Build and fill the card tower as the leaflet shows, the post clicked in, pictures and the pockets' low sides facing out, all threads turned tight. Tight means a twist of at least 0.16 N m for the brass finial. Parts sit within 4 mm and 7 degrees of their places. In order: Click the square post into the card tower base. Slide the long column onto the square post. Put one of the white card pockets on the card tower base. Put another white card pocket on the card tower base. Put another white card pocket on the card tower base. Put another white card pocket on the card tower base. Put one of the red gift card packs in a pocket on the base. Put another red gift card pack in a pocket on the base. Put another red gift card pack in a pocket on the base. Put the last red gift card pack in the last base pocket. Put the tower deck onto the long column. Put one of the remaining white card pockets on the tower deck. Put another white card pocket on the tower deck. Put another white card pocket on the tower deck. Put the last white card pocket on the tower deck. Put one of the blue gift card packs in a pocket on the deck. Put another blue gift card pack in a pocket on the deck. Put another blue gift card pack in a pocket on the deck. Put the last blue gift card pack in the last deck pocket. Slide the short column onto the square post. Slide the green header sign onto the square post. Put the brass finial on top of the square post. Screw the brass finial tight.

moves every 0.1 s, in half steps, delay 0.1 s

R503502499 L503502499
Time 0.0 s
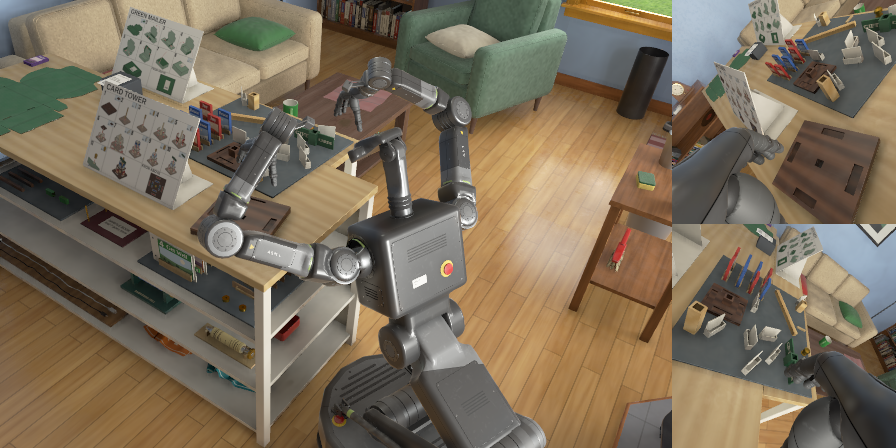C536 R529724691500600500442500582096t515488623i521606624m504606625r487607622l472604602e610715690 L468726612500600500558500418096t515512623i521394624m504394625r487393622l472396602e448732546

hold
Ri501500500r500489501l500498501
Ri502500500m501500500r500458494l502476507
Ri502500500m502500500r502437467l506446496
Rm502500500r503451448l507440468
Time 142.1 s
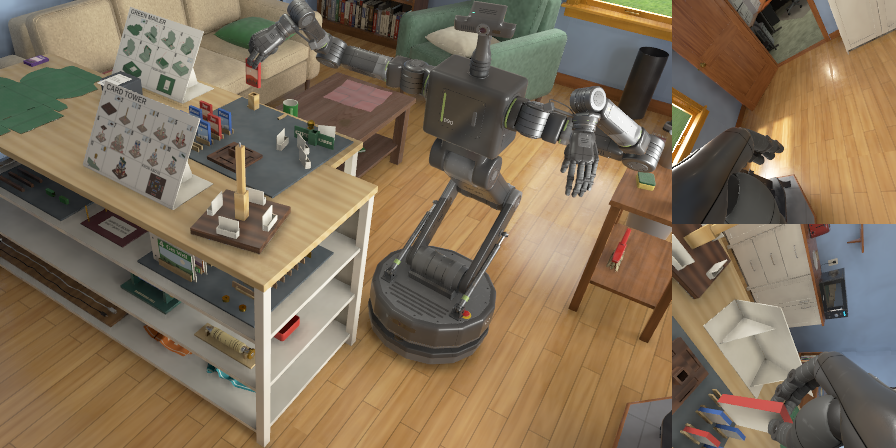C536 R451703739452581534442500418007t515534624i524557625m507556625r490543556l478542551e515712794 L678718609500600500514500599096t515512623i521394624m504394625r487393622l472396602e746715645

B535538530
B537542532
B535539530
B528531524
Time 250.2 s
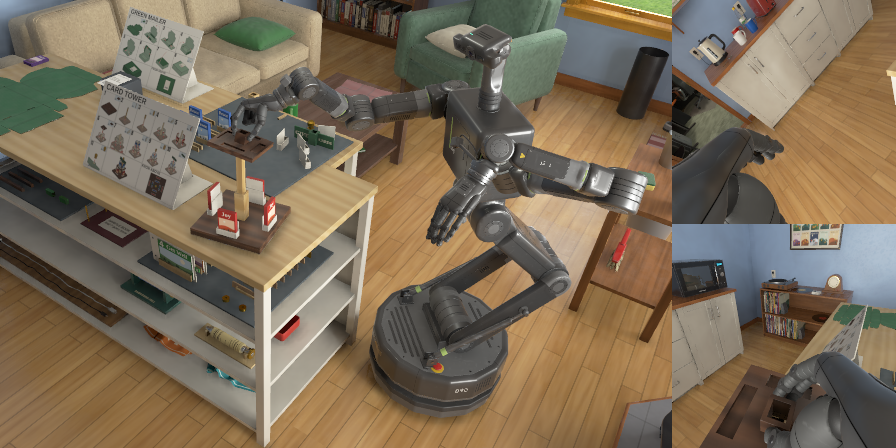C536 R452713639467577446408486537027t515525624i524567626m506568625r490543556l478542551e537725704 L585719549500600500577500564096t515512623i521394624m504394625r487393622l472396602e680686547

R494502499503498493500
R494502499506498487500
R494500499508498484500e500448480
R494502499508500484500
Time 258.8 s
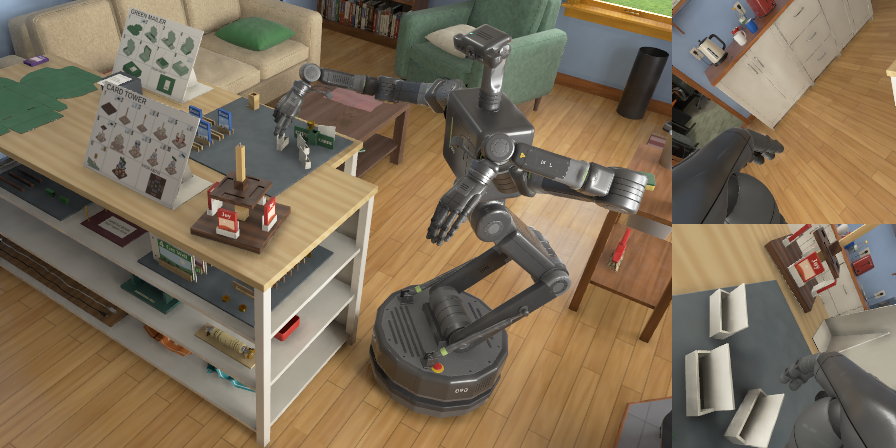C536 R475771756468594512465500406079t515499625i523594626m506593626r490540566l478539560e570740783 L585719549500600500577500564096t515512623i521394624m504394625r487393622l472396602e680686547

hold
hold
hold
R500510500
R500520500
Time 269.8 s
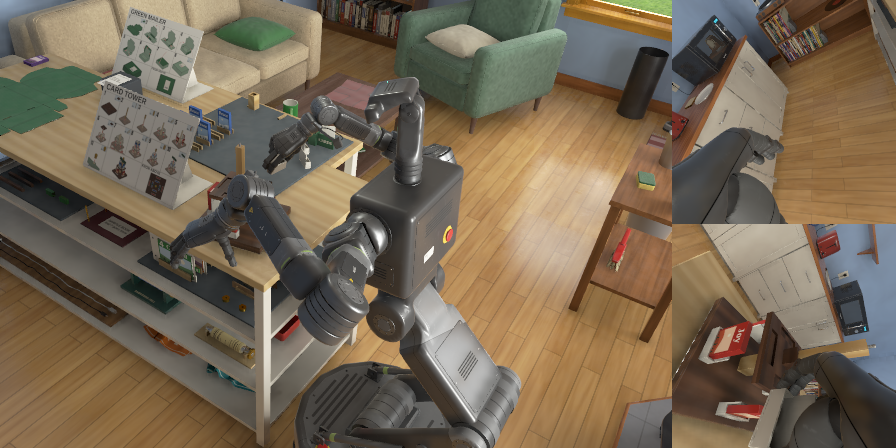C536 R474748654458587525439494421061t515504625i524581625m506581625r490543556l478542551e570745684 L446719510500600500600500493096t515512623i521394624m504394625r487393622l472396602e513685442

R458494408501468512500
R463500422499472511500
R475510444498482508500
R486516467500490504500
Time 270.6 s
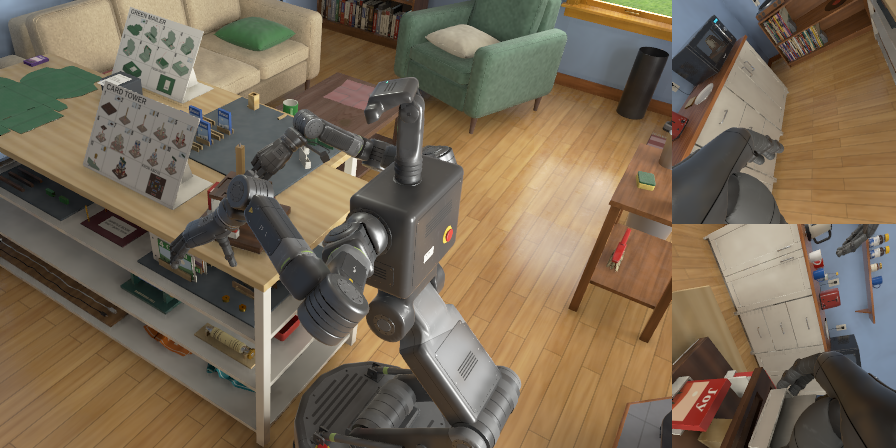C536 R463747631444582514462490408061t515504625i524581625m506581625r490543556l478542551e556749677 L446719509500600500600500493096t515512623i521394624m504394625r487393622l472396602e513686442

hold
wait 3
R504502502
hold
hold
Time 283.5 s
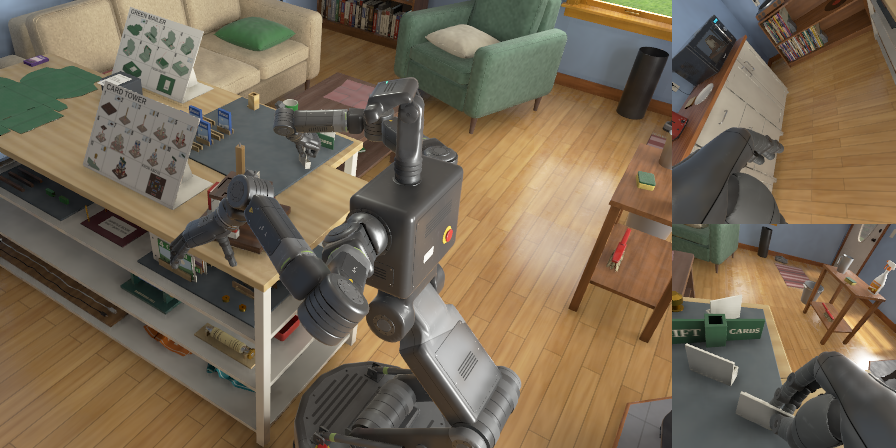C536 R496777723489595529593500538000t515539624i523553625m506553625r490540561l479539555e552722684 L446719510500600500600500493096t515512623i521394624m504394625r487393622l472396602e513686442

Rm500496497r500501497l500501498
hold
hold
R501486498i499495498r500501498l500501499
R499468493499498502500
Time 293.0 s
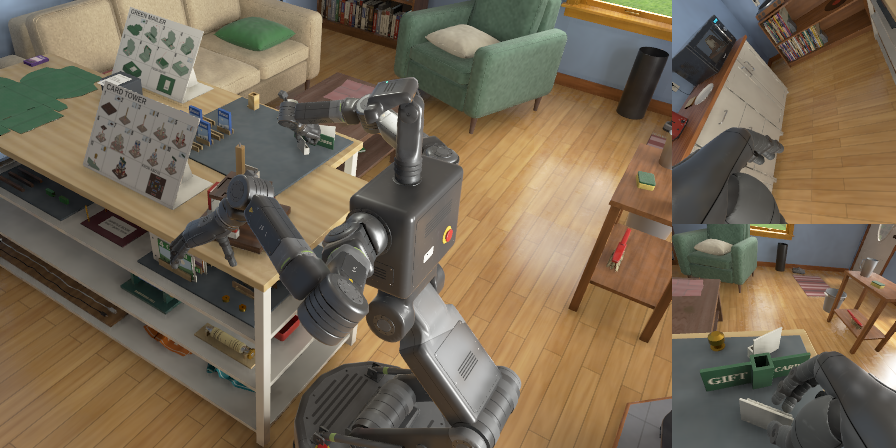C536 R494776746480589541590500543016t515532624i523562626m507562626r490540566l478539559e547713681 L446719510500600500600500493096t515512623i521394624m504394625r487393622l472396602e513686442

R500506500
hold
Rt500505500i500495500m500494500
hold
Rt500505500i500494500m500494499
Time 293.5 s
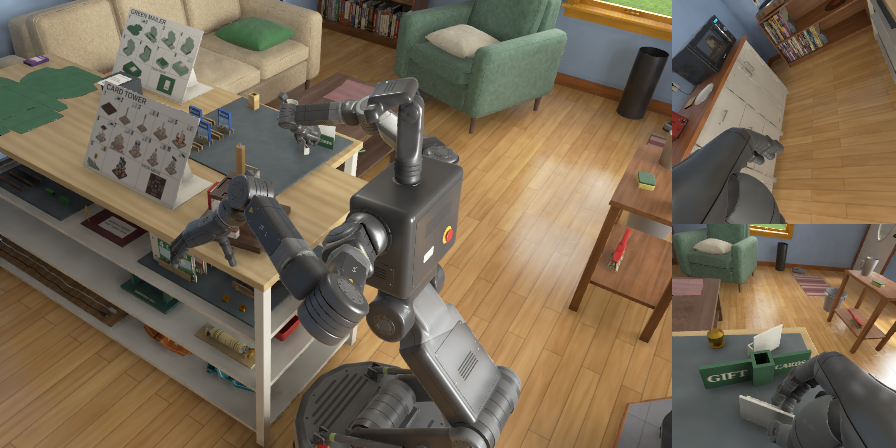C536 R494777746480589541590500543011t515534624i524560626m507559626r490540566l478539559e547714681 L446719510500600500600500493096t515512623i521394624m504394625r487393622l472396602e513686442

Rt500505500i500494500m500494499
Rt500504500i500494500m500494500
Rt500505500i500495500
Rt500504499i500498499m499499499
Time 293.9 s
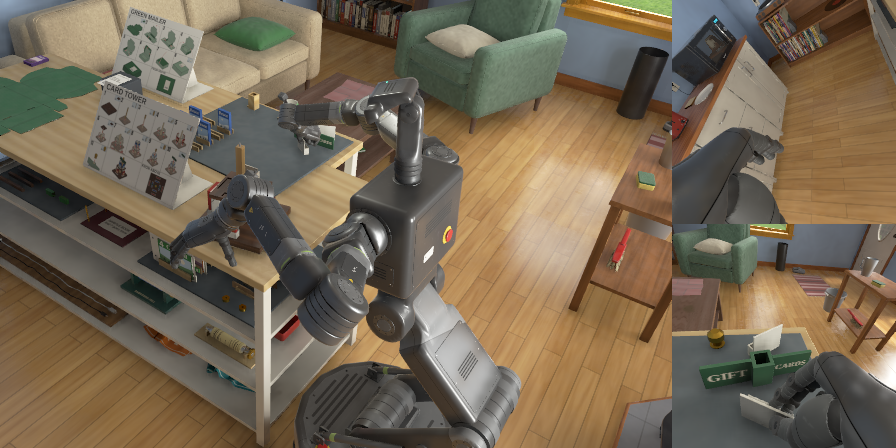C536 R494777746480589541590500543001t515538625i524554626m507553626r490540566l478539559e547714681 L446719510500600500600500493096t515512623i521394624m504394625r487393622l472396602e513686442

Rt501509496i499497498m499498497r500500498l501500498
Rt501513494i498496497m499496496r500500497
Rt501511496r500500497l501501497
Ri499494498m500494498r500500497
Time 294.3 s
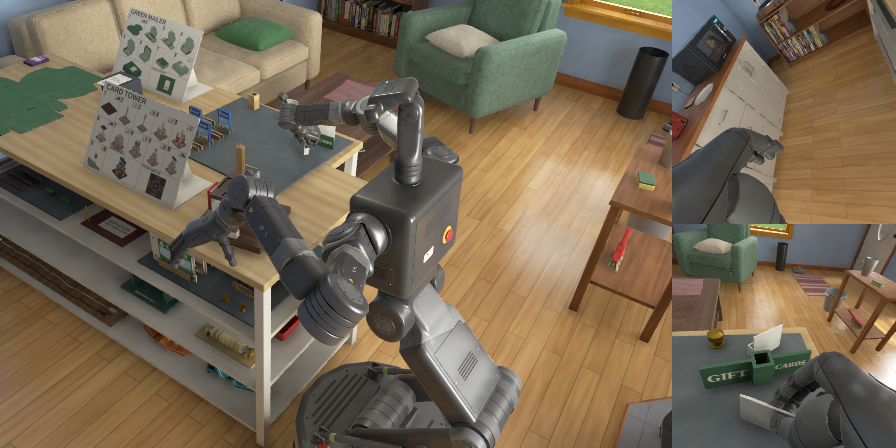C536 R494777746480589541590500543000t515540624i523554625m506553625r490540564l479539557e547714681 L446719510500600500600500493096t515512623i521394624m504394625r487393622l472396602e513686442

Rm500494498r500500497l501500498
Rr500500497l500500498
hold
Rt501511496r500501497l500500498
hold
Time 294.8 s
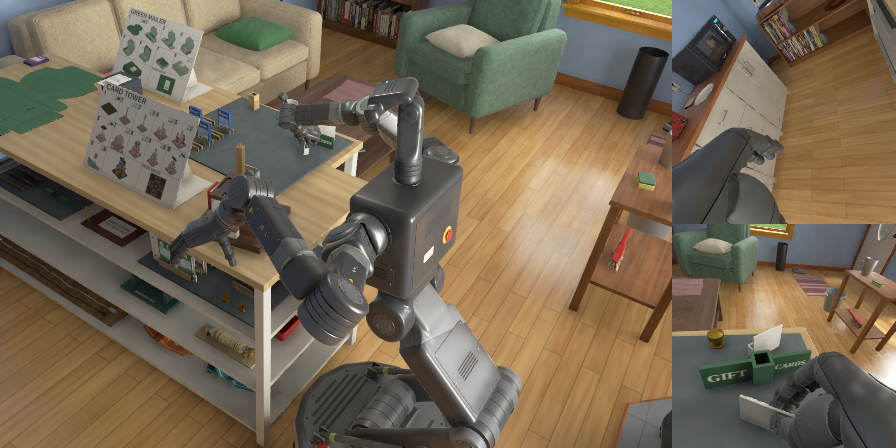C536 R494777746480589541590500543000t515539624i524553625m507553625r490540560l479540554e547714681 L446719510500600500600500493096t515512623i521394624m504394625r487393622l472396602e513686442

Rr500501498l500501498
R500500500
R497488497500496500500r500501498
R489476491500492500500
R476466480499482502500r500501499l500501499
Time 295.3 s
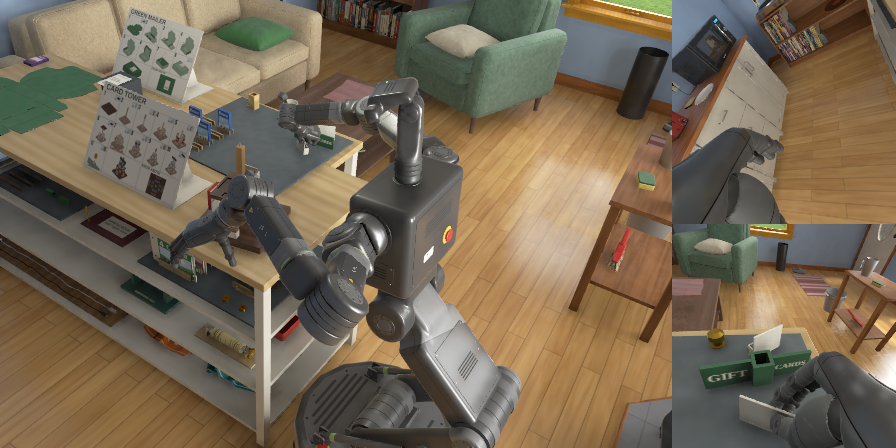C536 R494777746480589541590500543000t515539624i524553625m507553625r490541557l478541552e547714681 L446719510500600500600500493096t515512623i521394624m504394625r487393622l472396602e513686442

R463466470498472504500
R453468463500464504500
R446470460500462504500e512468503
R444472459498460504500e511468501
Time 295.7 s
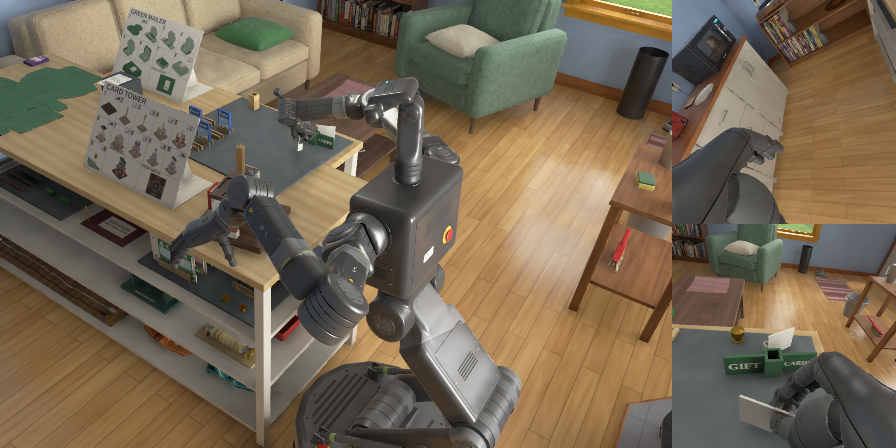C536 R486769741472589537581502558000t515539624i524553625m507553625r490542556l478542551e551708683 L446719510500600500600500493096t515512623i521394624m504394625r487393622l472396602e513686442

R443474456497458505500e513470501
R445476457497460505500
R442474458497460505500
R442474458497458503500
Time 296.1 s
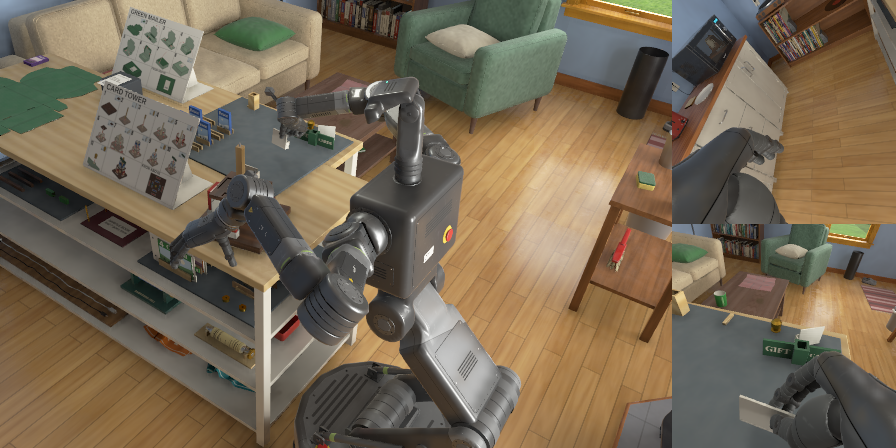C536 R476765733462588528565504576000t515539624i524553625m507553625r490542556l478542551e553703683 L446719510500600500600500493096t515512623i521394624m504394625r487393622l472396602e513685442

R444476459497458503500
R447476458496460505500
R447476458497460505500
R450476455497460503500e499488497
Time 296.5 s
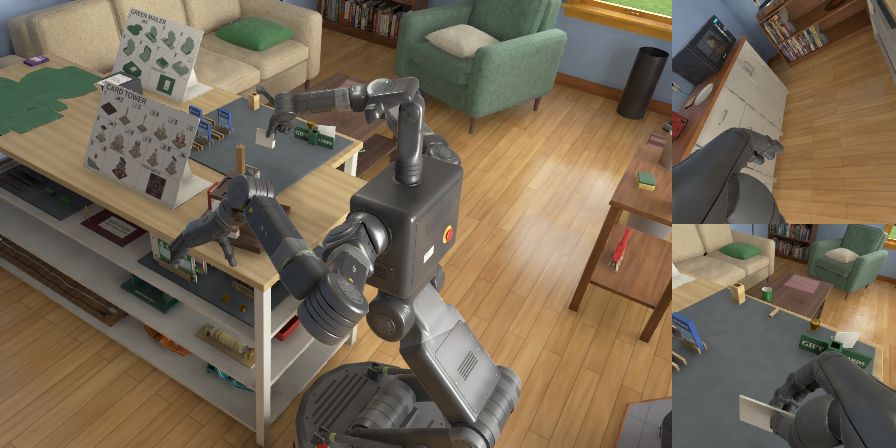C536 R465759724454588514541507591000t515539624i524553625m507553625r490542556l478542551e553701683 L446719510500600500600500493096t515512623i521394624m504394625r487393622l472396602e513685442

R453476454497460503500e499488497
R456474451497460503500e499486497
R460476449497458503500
R463474446495458502500
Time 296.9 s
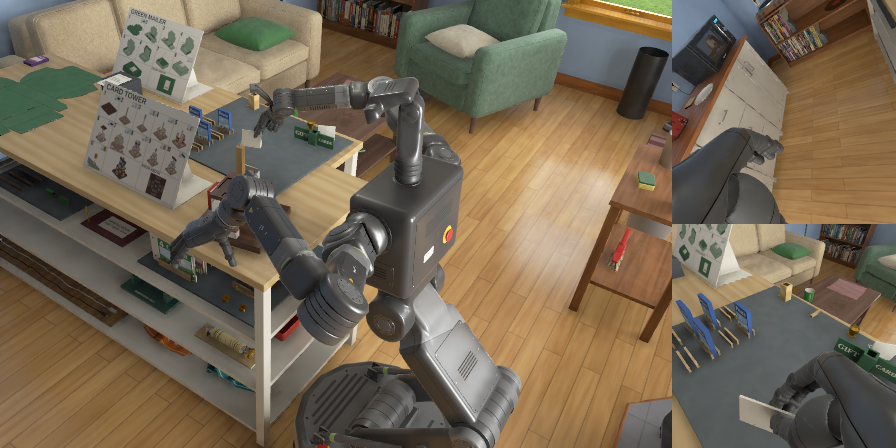C536 R454753713450587497512510599000t515539624i524553625m507553625r490542556l478542551e553699683 L446719510500600500600500493096t515512623i521394624m504394625r487393622l472396602e513686442

R466476445495460502500
R470476445495460502500
R474478442495460502500
R477476439495460502500e501492498
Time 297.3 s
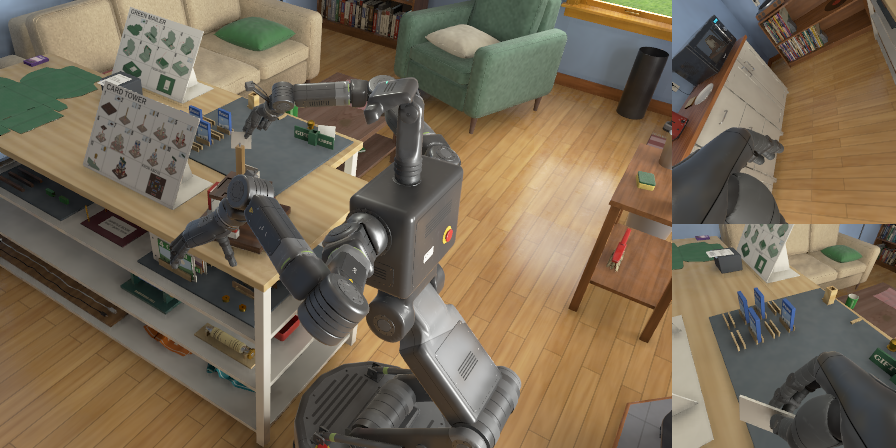C536 R447748701453586481484513598000t515539624i524553625m507553625r490542556l478542551e553699682 L446719510500600500600500493096t515512623i521394624m504394625r487393622l472396602e513686442

R481476436495460502500
R484474435496460500500
R487476432496460500500
R490476431496460500500
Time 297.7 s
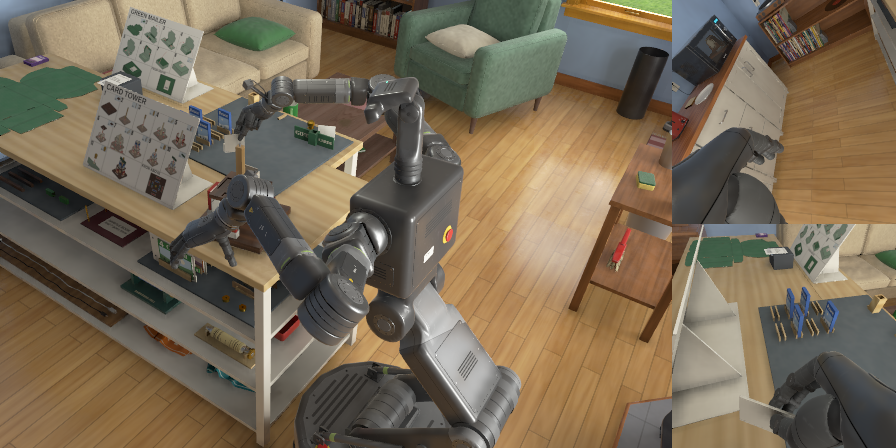C536 R443743688460585465458516589000t515539624i524553625m507553625r490542556l478542551e552698682 L446719510500600500600500493096t515512623i521394624m504394625r487393622l472396602e513686442

R491476430496460500500
R491476430495458497500
R491478430495460497500
R491480430495460497500t502511497m499494497r499501499e475498486
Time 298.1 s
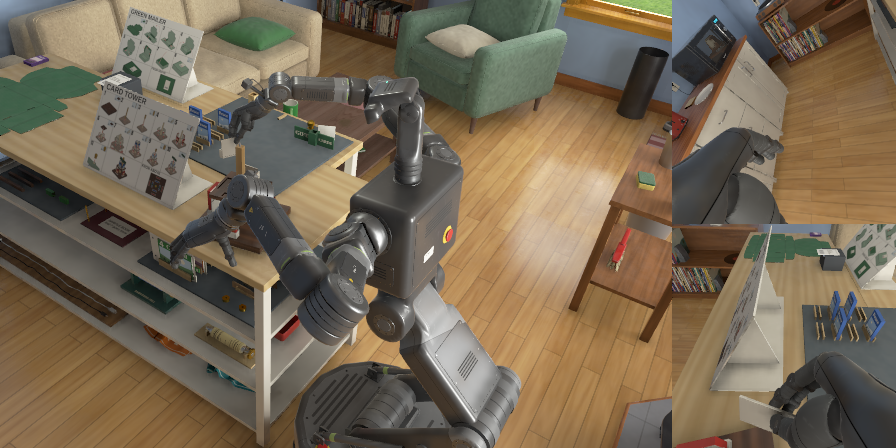C536 R441738676470584455438518576000t515539624i524553625m507553625r490542556l478542551e550699681 L446719510500600500600500493096t515512623i521394624m504394625r487393622l472396602e513686442

R491484430496460498500
R491488430496460498500
R491498430496460498500
R491512434496464498500
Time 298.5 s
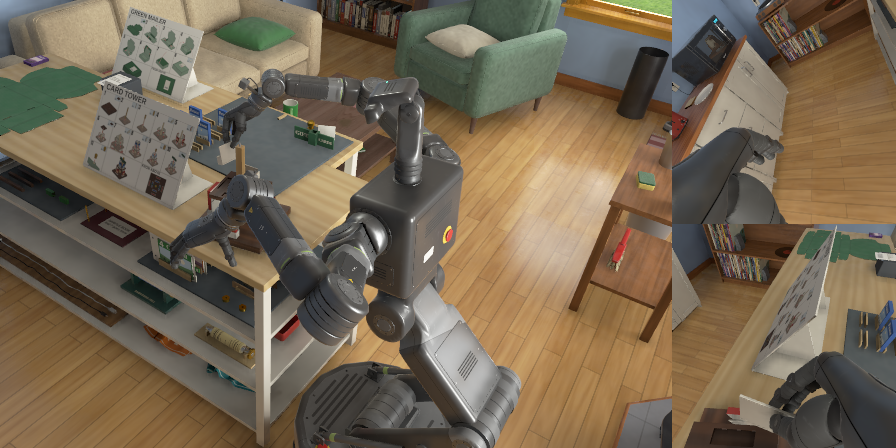C536 R440734659487583446418522553000t515539624i524553625m506553625r489543556l478542551e545699678 L446719510500600500600500493096t515512623i521394624m504394625r487393622l472396602e513686442

R491526443496468498500
R494536464498480499500
R497538483498490499500
R501526498
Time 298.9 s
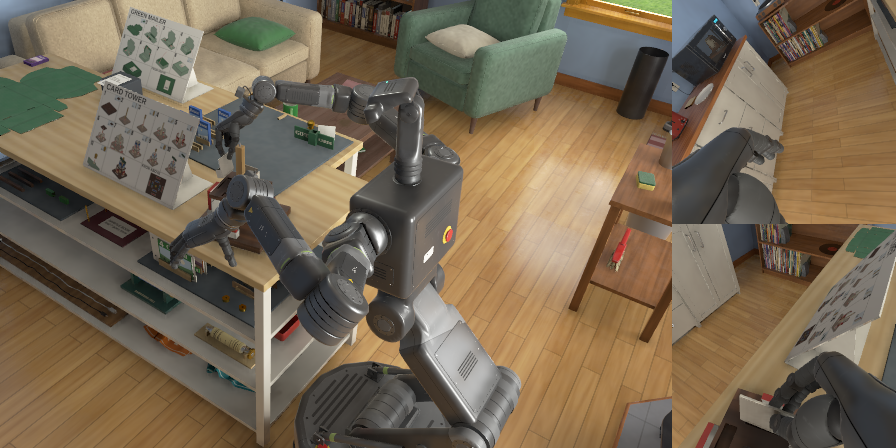C536 R438738648500582442409524533000t515539624i524553626m506553625r489543556l478542551e539704675 L446719509500600500600500493096t515512623i521394624m504394625r487393622l472396602e513686442

hold
R502502501
hold
hold
R502512501501500503500
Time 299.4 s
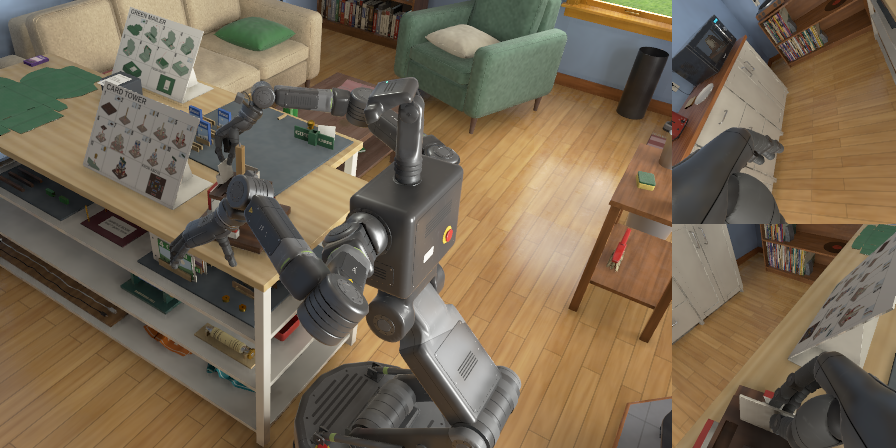C536 R438741647501582442408524532000t515539624i524553626m506553625r489543556l478542551e539705675 L446719509500600500600500493096t515512623i521394624m504394625r487393622l472396602e513686442

R502520501e503502503
R502522501501498503500
R501512503
R500508504
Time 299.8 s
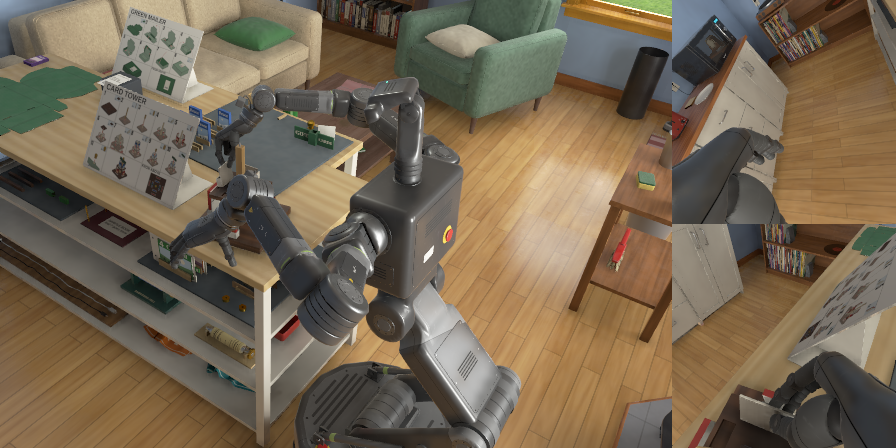C536 R438743647500582443408523532000t515539624i524553626m506553625r489543556l478542551e539706676 L446719510500600500600500493096t515512623i521394624m504394625r487393622l472396602e513686442

R499504506
R497502507
R498502508502500501500
R504502502507502508500
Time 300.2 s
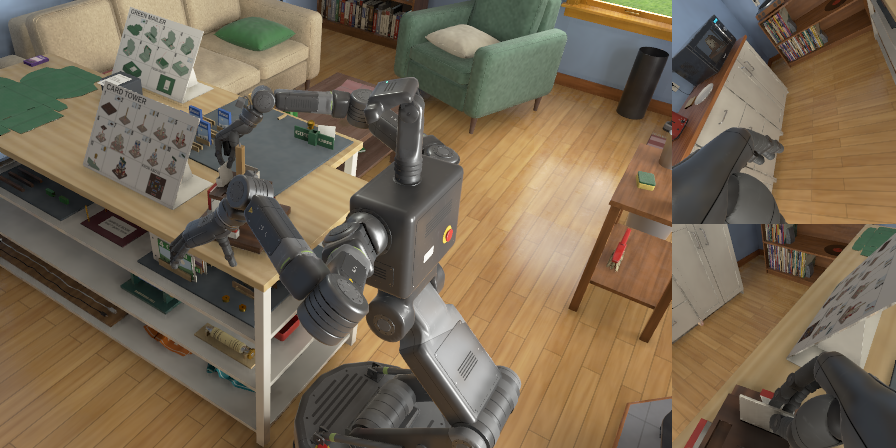C536 R438744648500582443408522532000t515539624i524553626m506553625r489543556l478542551e539707676 L446719510500600500600500493096t515512623i521394624m504394625r487393622l472396602e513686442

R511502496515502516500
R516504490517502521500
R516504490518502524500
R514506489518502524500t500511496
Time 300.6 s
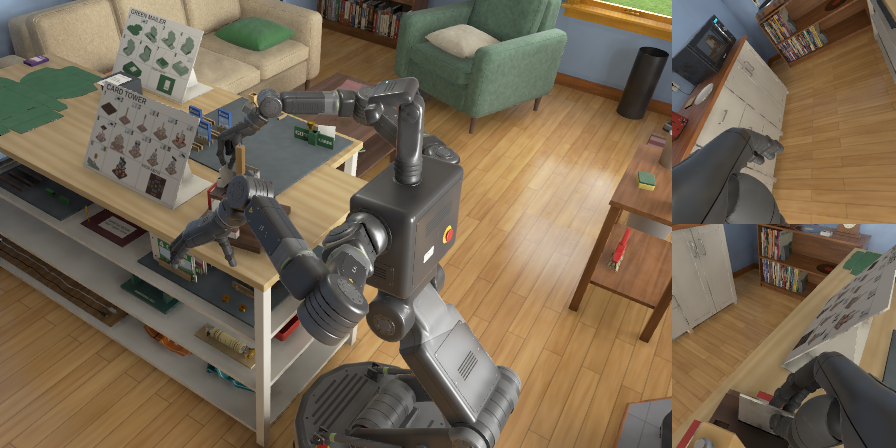C536 R439745648492586449407512534000t515539624i524553626m506553625r489543556l478542551e543706678 L446719510500600500600500493096t515512623i521394624m504394625r487393622l472396602e513686442

R514506489517500521500e531482514
R509508489511500514500e516488508
R505506494
hold
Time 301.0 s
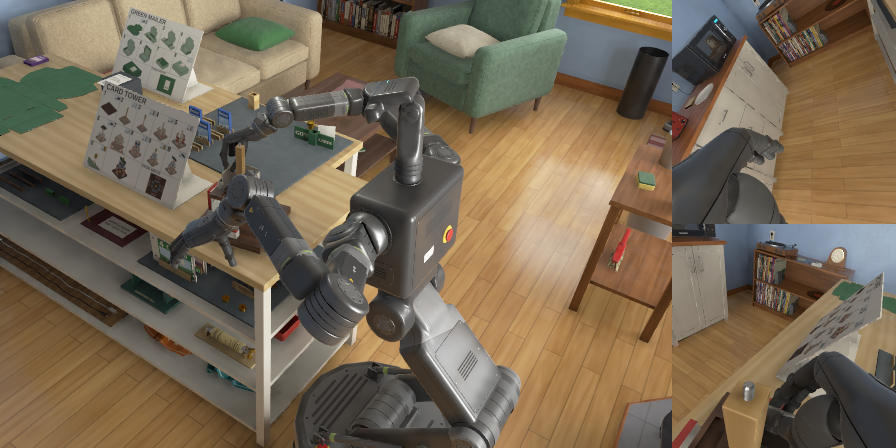C536 R441746646479589459407494535000t515539624i524553626m506553625r489543556l478542551e549703681 L446719509500600500600500493096t515512623i521394624m504394625r487393622l472396602e513685442

hold
hold
Rt501508497i499496498m500495497
Rt500503499i500499499m500498499
Rt500499500i500501500m500501500
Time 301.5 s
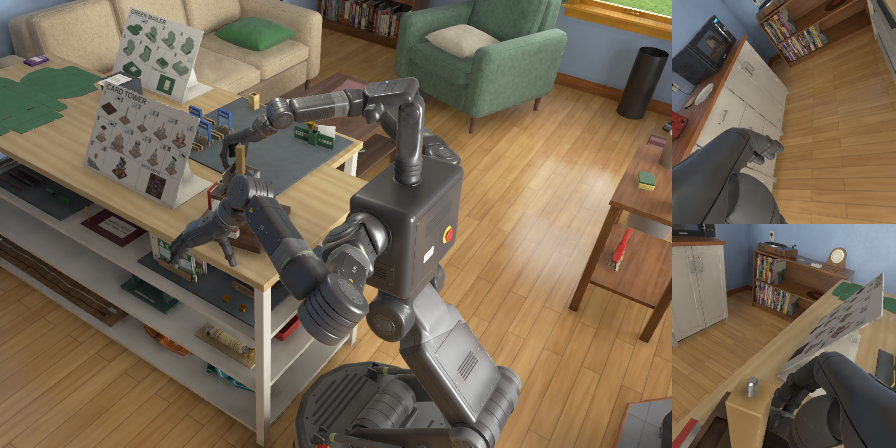C536 R441746646479589459407494535000t515539624i524553625m506553625r489543556l478542551e549704682 L446719510500600500600500493096t515512623i521394624m504394625r487393622l472396602e513686442

Rt500499500i500501500m500502500
Rt500498500i500502500m500502500
Rt500498500i500503500m500502500
Rt500495500i500506500m500506500r500499501l500499501
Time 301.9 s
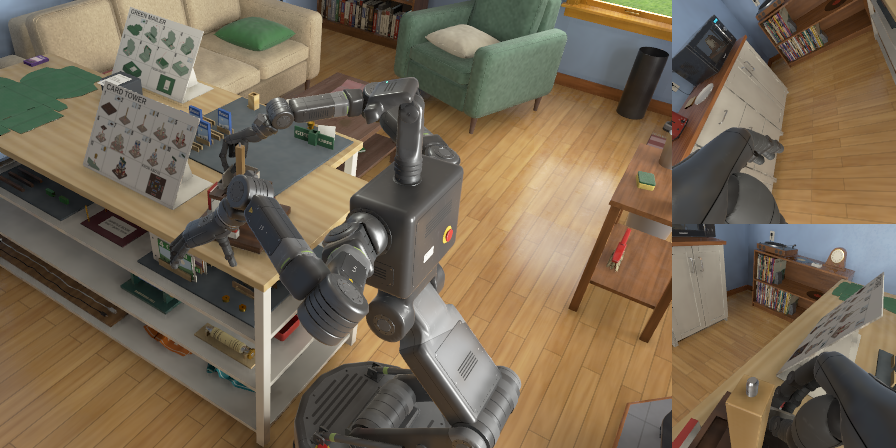C536 R441746645479589459407495535003t515537624i524555625m506555625r489543556l478542551e549704681 L446719510500600500600500493096t515512623i521394624m504394625r487393622l472396602e513686442

Ri500506500m500506500r500499502
Rr500500505l501498505
Rr500499504l501499503
Rr500499507l501499506
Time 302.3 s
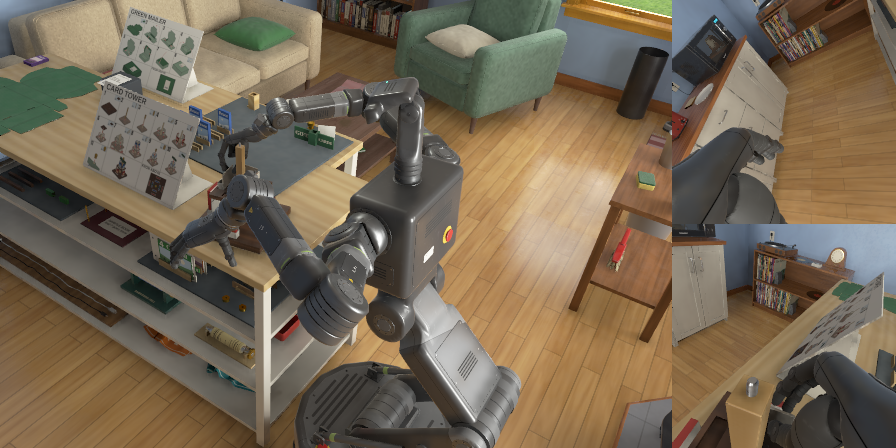C536 R441746645479589459407495535014t515532624i524561625m506561625r490542559l478540554e549704681 L446719510500600500600500493096t515512623i521394624m504394625r487393622l472396602e513686442

R500492500
R500482500r500499504l501499504
R500474500r500500502
R504476502t500497500i500502500m500503500r500500501
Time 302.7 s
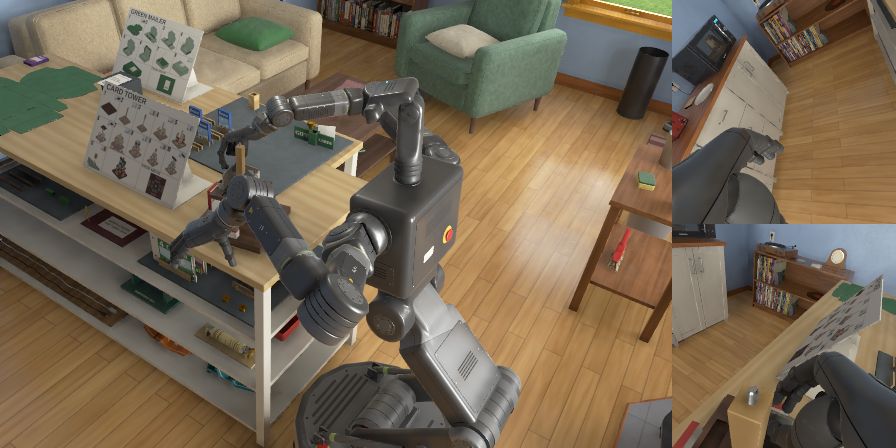C536 R441744645479589459407495535014t515532624i524562625m506561625r490541565l479539559e549703681 L446719510500600500600500493096t515512623i521394624m504394625r487393622l472396602e513686442

R509478504t500492500i500508500m500509500
R515482507499500497500t500487500i500513500m500513500
R520490509t500483500i500516500m500516500
R524496511t500482500i500517500m500517500
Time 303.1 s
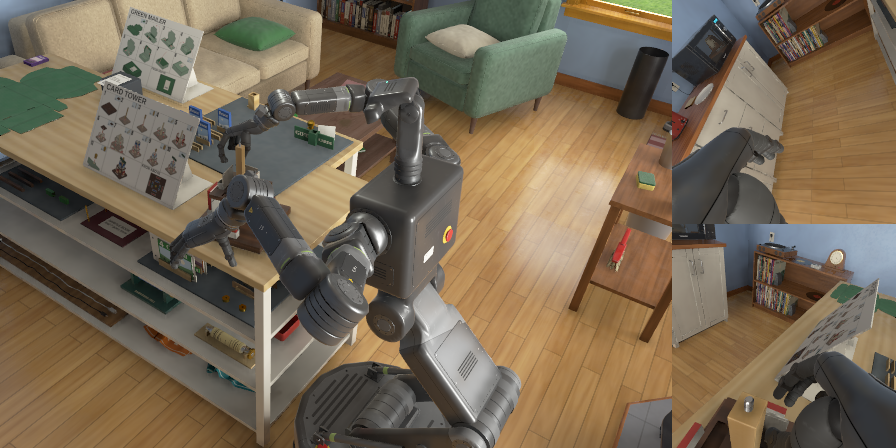C536 R442740646480589459407495535029t515525624i524569625m506570625r490541566l479539560e550701682 L446719510500600500600500493096t515512623i521394624m504394625r487393622l472396602e513686442

R525500512499500497500t500482500i500517500m500517500
R526500510t500484500i500516500m500516500
R526502510499498497500
R525502512499498497500
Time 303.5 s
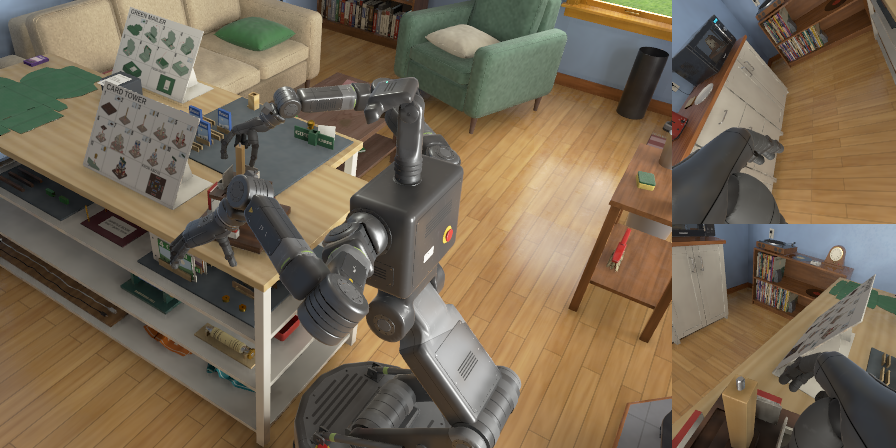C536 R448739648481589459406497535078t515500625i524594626m506594626r490541566l479539560e554701684 L446719510500600500600500493096t515512623i521394624m504394625r487393622l472396602e513686442

R525502512497500497500
R525502512e523496508
R526502510499500497500e525490507
R523504508e517496506
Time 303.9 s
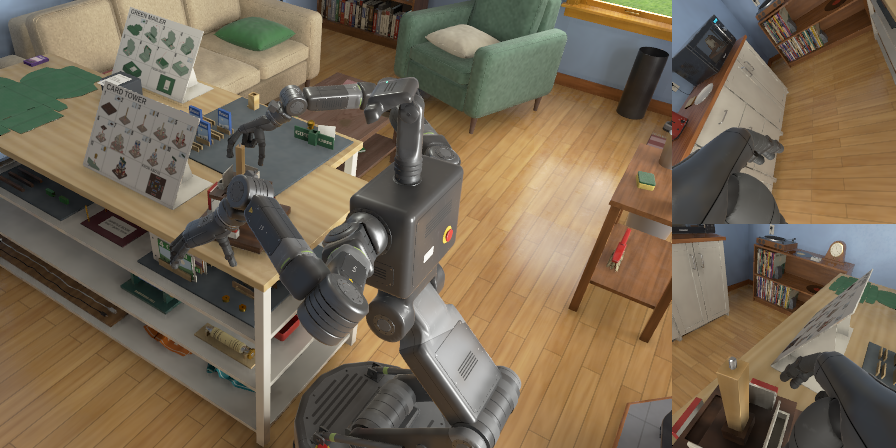C536 R453739650483589458406499535084t515498625i524596625m506596625r490541566l479539560e559701685 L446719510500600500600500493096t515512623i521394624m504394625r487393622l472396602e513686442

R515504507e514498504
Re504502502
hold
hold
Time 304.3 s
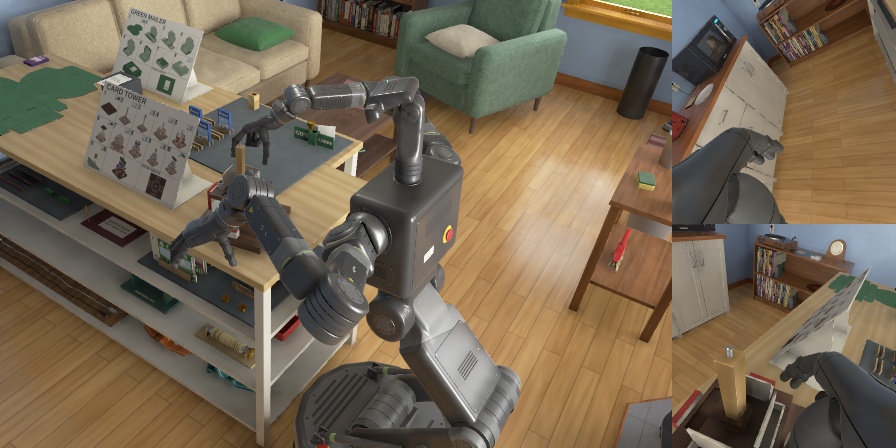C536 R455739651484589458406499535084t515498625i524596625m506596625r490541566l479539560e562700686 L446719510500600500600500493096t515512623i521394624m504394625r487393622l472396602e513685442

hold
R500512500
R500524500
R501538498
R498542499
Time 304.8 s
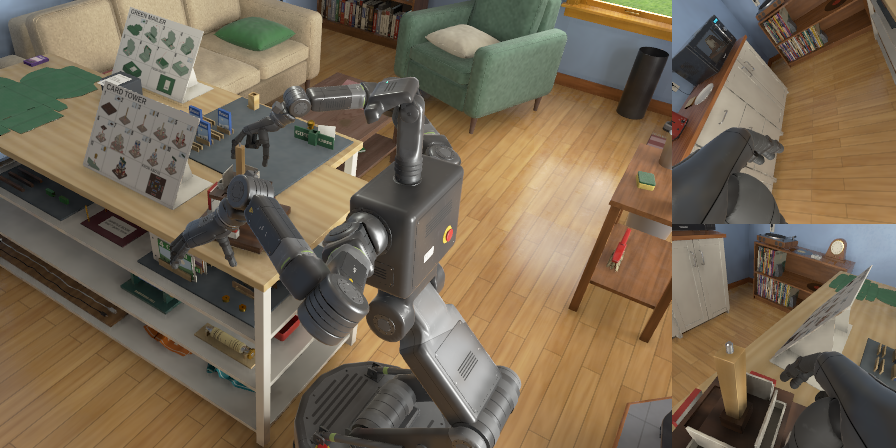C536 R455741651484589458406500535084t515498625i524596625m506596625r490541566l479539560e561701686 L446719510500600500600500493096t515512623i521394624m504394625r487393622l472396602e513685442

R499546497
R498544499
R501538498
R501530498
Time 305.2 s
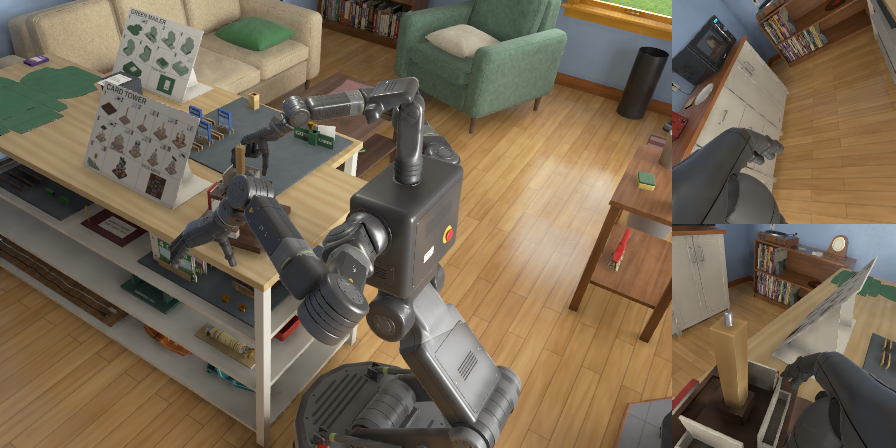C536 R455749651484589458406500535084t515498625i524596625m506596625r490541566l479539560e561705687 L446719510500600500600500493096t515512623i521394624m504394625r487393622l472396602e513685442

R504516500
R507508499
R510502498
R508502497
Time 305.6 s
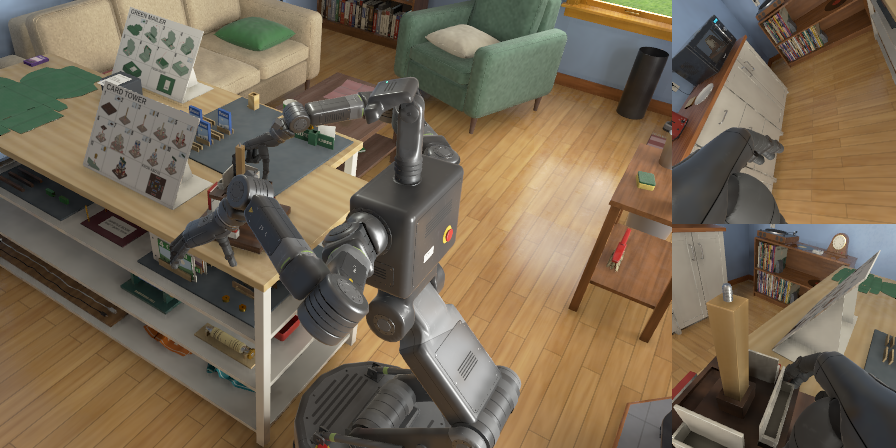C536 R455753650484589458406500535084t515498625i524596625m506596625r490541566l479539560e561707687 L446719510500600500600500493096t515512623i521394624m504394625r487393622l472396602e513685442

R507502499
R507502499
R507502499
R505502498
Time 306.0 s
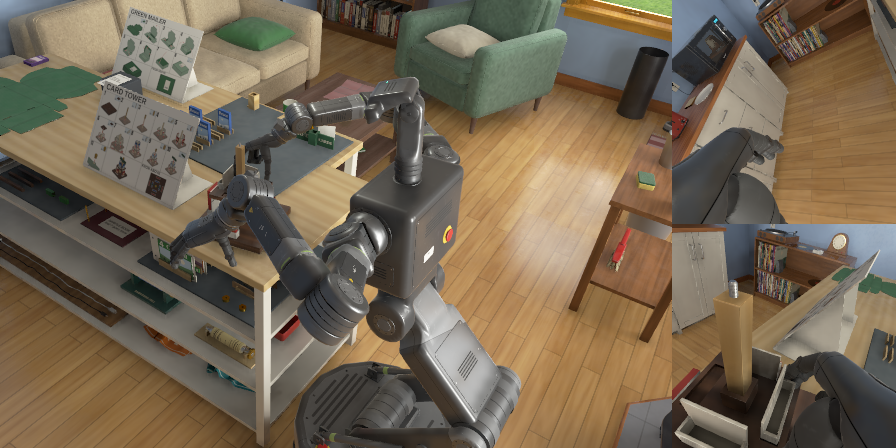C536 R457753650484589458406500535084t515498625i524596625m506596625r490541566l479539560e562707687 L446719510500600500600500493096t515512623i521394624m504394625r487393622l472396602e513685442

hold
R503502499
Ri499500500
hold
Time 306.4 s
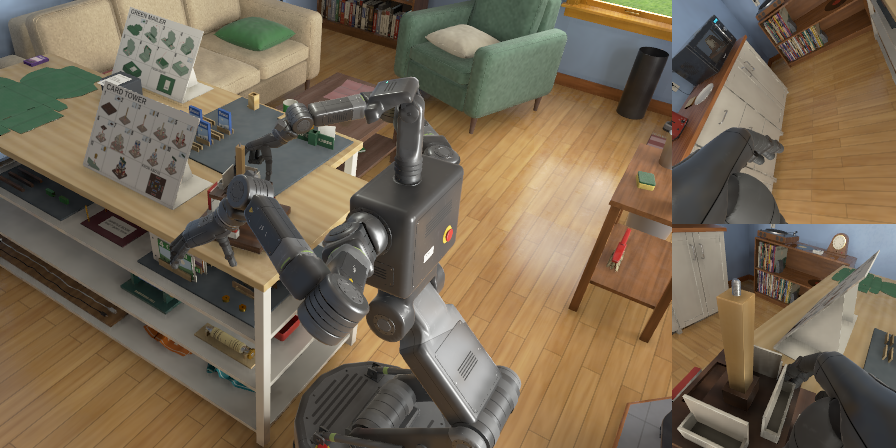C536 R457753649484589458406500535084t515498625i524597625m506597625r490541566l479539560e563707688 L446719510500600500600500493096t515512623i521394624m504394625r487393622l472396602e513685442

R497502501
R494502504i500499500
R491500505e495492497
R491496505
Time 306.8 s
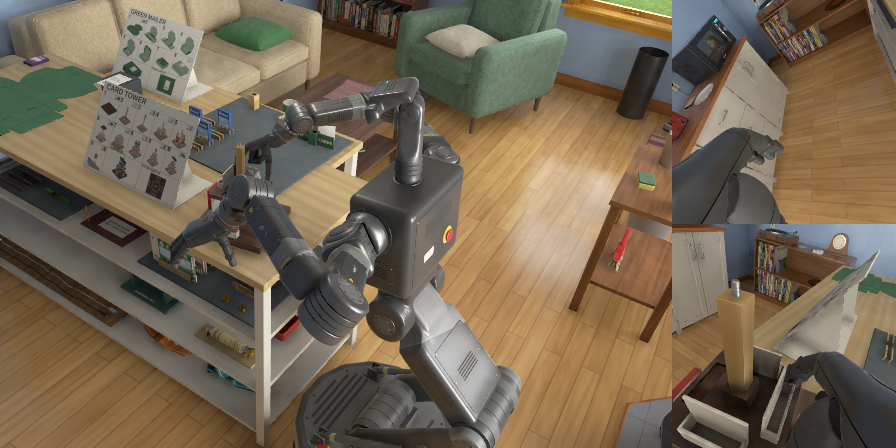C536 R457753649484589458406500535084t515498625i523597625m506597625r490541566l479539560e562707688 L446719510500600500600500493096t515512623i521394624m504394625r487393622l472396602e513685442

R494488504
R496482505
R498472504
R498466504
